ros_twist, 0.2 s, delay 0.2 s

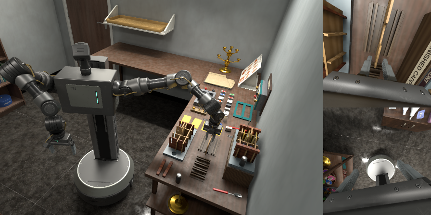R 455 -36 161, 0 0 -100, 0 -100 0, 110. L 229 827 121, 0 0 -100, 38 93 0, 30. Base. Camera 1221 489 1063, -81 0 -58, -4 100 6

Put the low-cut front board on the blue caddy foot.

right_twist: {linear: {x: 0.000, y: 0.000, z: 0.000}, angular: {x: 0.00, y: 0.00, z: 0.00}}
right_gripper: {position: 0.110}
left_twist: {linear: {x: 0.001, y: 0.001, z: -0.028}, angular: {x: 0.00, y: 0.00, z: 0.02}}
left_gripper: {position: 0.030}
cmd_vel: {linear: {x: 0.000, y: 0.000}, angular: {z: 0.00}}
